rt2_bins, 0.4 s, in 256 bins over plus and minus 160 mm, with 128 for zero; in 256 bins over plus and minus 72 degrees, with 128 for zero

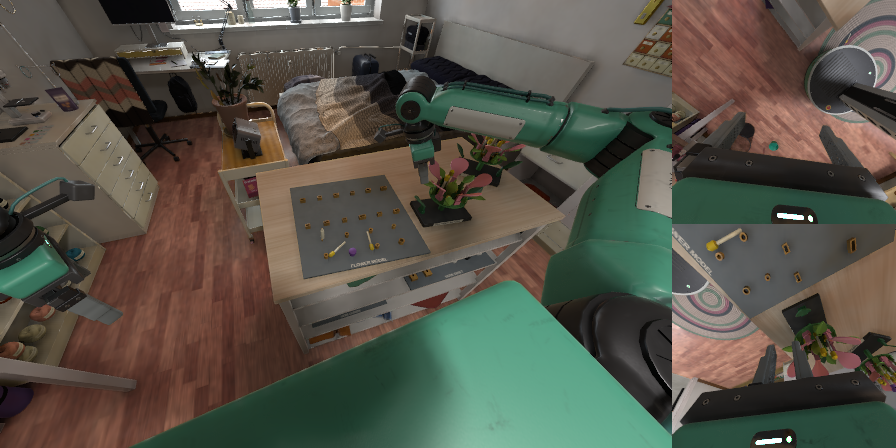R 518 -431 1063, -14 -33 -93, 89 -45 2, 24. L 411 285 1103, -1 1 -100, -83 -55 0, 110. Base. Camera 137 -18 1448, 60 -24 -76, -36 -93 1

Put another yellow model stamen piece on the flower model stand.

0 120 214 85 159 110 49 200 128 128 128 128 128 128 0 128 128 128
